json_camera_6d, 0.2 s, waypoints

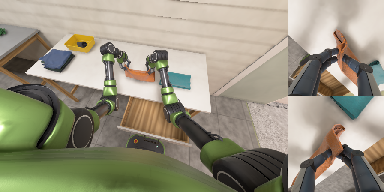R 47 -207 813, -6 40 91, 55 78 -31, 2, tips 0 -16 145, 12 4 147, -12 4 147. L -158 -242 832, 8 42 90, 80 -57 20, 1, tips 0 17 144, 12 -1 146, -12 -1 146. Base. Camera 1583, 0 -48 -88
{"right": {"position": [0.047, -0.207, 0.813], "rotation": [0.833, -0.486, 0.265, 0.551, 0.776, -0.307], "gripper": 0.002, "thumb": [0.000, -0.016, 0.145], "index": [0.012, 0.004, 0.147], "middle": [-0.012, 0.004, 0.147]}, "left": {"position": [-0.158, -0.242, 0.832], "rotation": [-0.600, -0.705, 0.378, 0.796, -0.572, 0.197], "gripper": 0.001, "thumb": [0.000, 0.017, 0.144], "index": [0.012, -0.001, 0.146], "middle": [-0.012, -0.001, 0.146]}, "base": [0.000, 0.000, 0.000]}

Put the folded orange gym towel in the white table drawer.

{"right": {"position": [0.062, -0.180, 0.783], "rotation": [0.833, -0.486, 0.265, 0.552, 0.763, -0.337], "gripper": 0.000, "thumb": [0.000, 0.002, 0.138], "index": [0.012, -0.011, 0.140], "middle": [-0.012, -0.009, 0.141]}, "left": {"position": [-0.143, -0.215, 0.802], "rotation": [-0.586, -0.711, 0.389, 0.809, -0.544, 0.223], "gripper": 0.000, "thumb": [0.000, 0.003, 0.139], "index": [0.012, 0.011, 0.140], "middle": [-0.012, 0.009, 0.140]}, "base": [-0.001, 0.000, 0.000]}
